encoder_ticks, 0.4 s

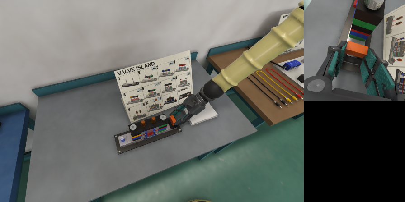R joints 148 45 -15 125 -122 16 30, 588 -378 917, 39 52 -76, 80 -60 0, 41. Torso joints 685. Base. Camera 527 -21 1544, 30 -49 -82, -85 -53 2
3728,2562,1881,3471,659,2235,2388,41,685,0,0,2048

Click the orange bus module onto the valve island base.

3718,2562,1888,3471,667,2213,2383,31,685,0,0,2048
